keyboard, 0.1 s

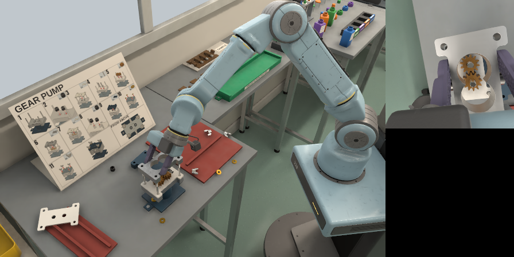R -85 727 614, -39 80 -46, -76 0 65, 51. Base. Camera 884, 0 68 73, 100 0 0

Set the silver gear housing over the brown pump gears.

> f1 x10
